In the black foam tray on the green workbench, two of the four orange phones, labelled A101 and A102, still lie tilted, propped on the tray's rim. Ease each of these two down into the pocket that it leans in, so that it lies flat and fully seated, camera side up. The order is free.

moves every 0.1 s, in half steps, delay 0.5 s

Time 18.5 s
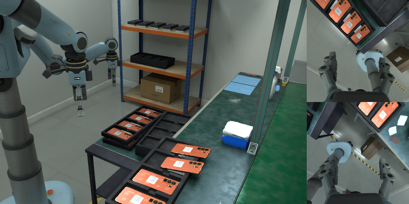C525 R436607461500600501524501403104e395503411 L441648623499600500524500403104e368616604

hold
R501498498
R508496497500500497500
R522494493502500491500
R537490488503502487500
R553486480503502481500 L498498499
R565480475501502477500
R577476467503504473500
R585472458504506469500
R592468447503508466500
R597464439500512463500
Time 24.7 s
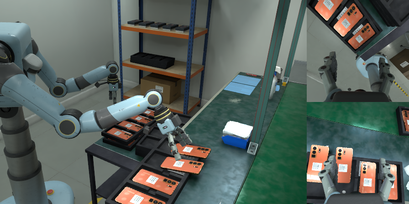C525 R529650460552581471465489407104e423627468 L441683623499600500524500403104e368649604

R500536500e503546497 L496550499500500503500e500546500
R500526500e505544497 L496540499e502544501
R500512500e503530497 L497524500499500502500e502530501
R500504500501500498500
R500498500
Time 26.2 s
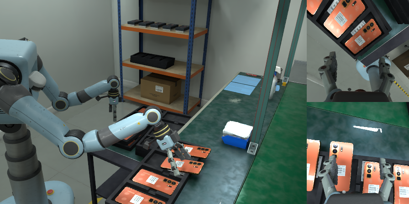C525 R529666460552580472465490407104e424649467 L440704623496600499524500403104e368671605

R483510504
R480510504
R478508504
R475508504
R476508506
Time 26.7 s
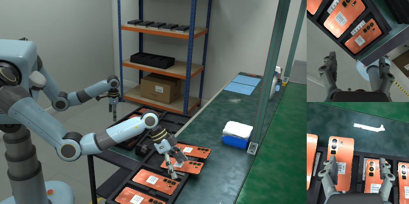C525 R526671461553580472466490407104e422652467 L439704623496600499524500403104e368671605

R476508506
R475508507
R476506506
R479506506
R482506505
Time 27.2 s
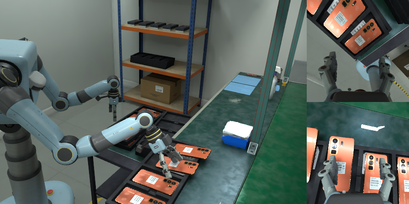C525 R521672463553580472466490407104e418656467 L439704623496600499524500403104e368671605

R485506505
R489506504
R492508503
R490508505
R490510505
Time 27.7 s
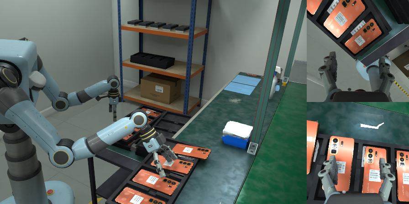C525 R516672465553580472466490407104e414659466 L439704623496600499524500403104e368671605

R492512503
R492514503
R492514503
R493512502
hold
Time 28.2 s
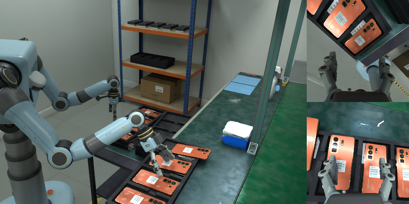C525 R513673466553580472466490407104e412661467 L439704623496600499524500403104e368671605

hold
hold
hold
hold
hold
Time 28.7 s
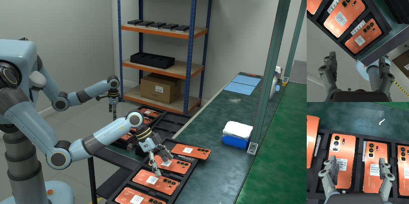C525 R512673467553580473466491407103e411662467 L439704623496600499524500403104e368671605

hold
hold
hold
hold
hold
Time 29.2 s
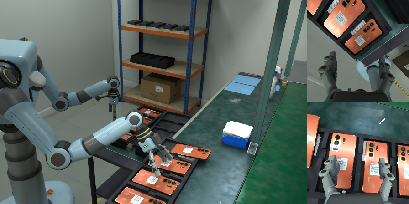C525 R512674467553580473466491406102e411662467 L439704623496600499524500403104e368671605

hold
hold
hold
hold
hold
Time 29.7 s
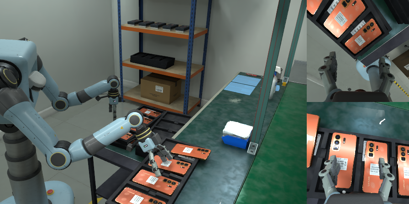C525 R512674467553580473466490406101e411662467 L439704623496600499524500403104e368671605

hold
hold
hold
hold
hold
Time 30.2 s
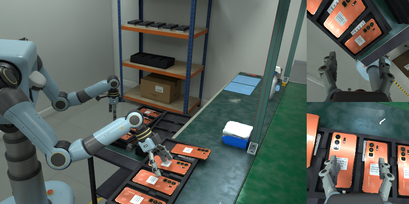C525 R512674467553581473467490406101e411662467 L439704623496600499524500403104e368671605

hold
hold
hold
hold
hold
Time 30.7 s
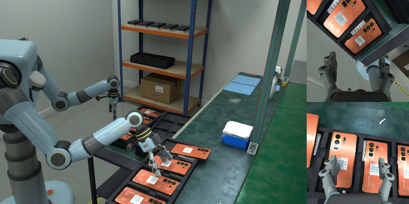C525 R512674467553581473467490406101e411662467 L439704623496600499524500403104e368671605

hold
hold
hold
hold
hold
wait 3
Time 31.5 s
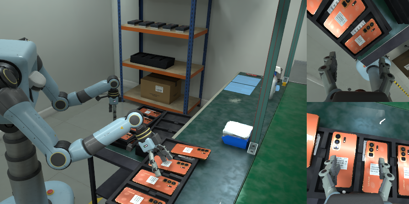C525 R512674467553581473467490406101e411662467 L439704623496600499524500403104e368671605

hold
hold
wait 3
R503494497500502500500
R504484495
R511480491503502497500
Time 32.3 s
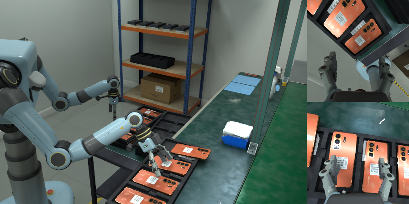C525 R512674467553581473467490406101e411662467 L439704623496600499524500403104e368671605

R515484486505500497500
R513498485507500498500
R511506488507500498500
R504514495
R501514498
R500512500
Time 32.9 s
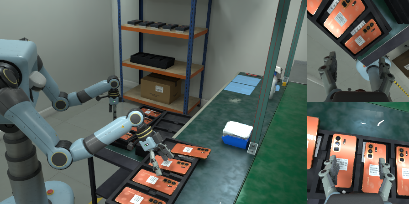C525 R513671466553581473466492406102e412661466 L440704623496600499524500403104e368671605

R498512499
R494510500
R492510503
R490510505
R489510504
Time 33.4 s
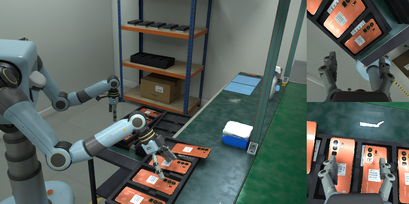C525 R515673464554581477466496406104e413660462 L439704623496600499524500403104e368671605

R490512502
R490514502
R489514504
R490514502
R493514502
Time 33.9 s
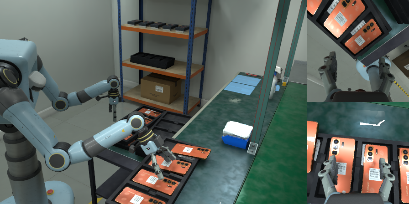C525 R514673464555581478465498406104e411660462 L439704623496600499524500403104e368671605

hold
hold
hold
hold
hold
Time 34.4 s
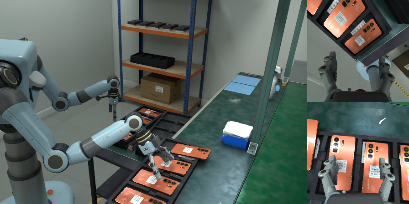C525 R513674465555580478465498406103e410662462 L439704623496600499524500403104e368671605

hold
hold
hold
hold
hold
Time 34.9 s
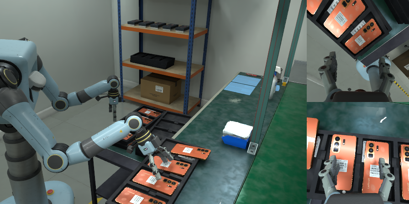C525 R512675465555581478466498406102e410662462 L439704623496600499524500403104e368671605

R502492494
R511476491
R533464481
R555466471
R573474460
R578482457
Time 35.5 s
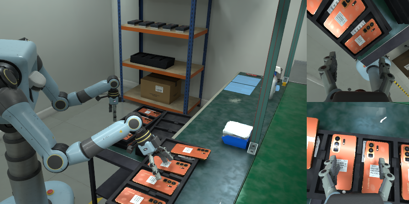C525 R512675465555581478466498406102e410662462 L439704623496600499524500403104e368671605

R575490457
R567500463
R547510474
R522518487
R505520497
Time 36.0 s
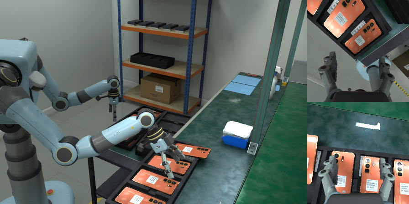C525 R525667458553581477466496406104e420653462 L440704623496600499524500403104e368671605

R496520502
R493512505
R492504506
R490500505
R492502503
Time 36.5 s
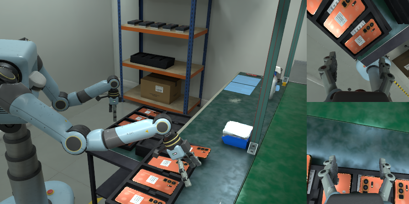C525 R538670450553581477466496406104e430641463 L440704623496600499524500403104e368671605

R492500503
R490500505
R490500505
R492500503
hold
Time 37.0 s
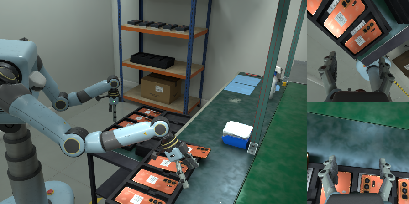C525 R536672452554581477466496406104e428644463 L440704623496600499524500403104e368671605

hold
hold
hold
hold
R500496500
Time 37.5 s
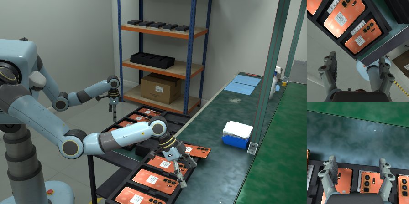C525 R534672453554581477466496406104e426646462 L440704623496600499524500403104e368671605

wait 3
R502484513
R506470527
R513464549
R517472568
R522482584
